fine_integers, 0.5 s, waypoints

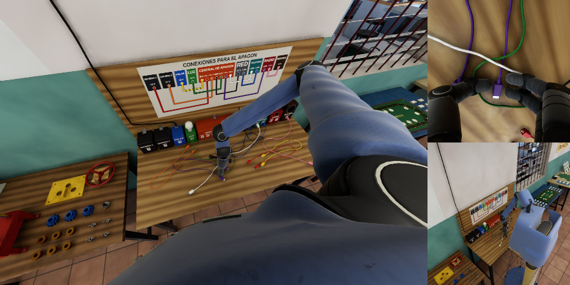R 503 -235 5, 8 -9 -99, 80 -59 12, 24, tips 0 -24 158, 15 23 160, -15 23 160. Base. Head -20 54. Camera 124 -32 884, 55 -20 -81, -34 -94 0
50320,-23544,451,26944,13664,508,2380,0,-2361,15803,1517,2284,15978,-1517,2256,16041,0,0,0,-3492,9438

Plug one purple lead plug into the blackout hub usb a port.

50359,-23613,228,26903,13607,553,1051,0,-1765,15845,1517,1370,15966,-1517,1412,15946,10,0,1,-3487,9435
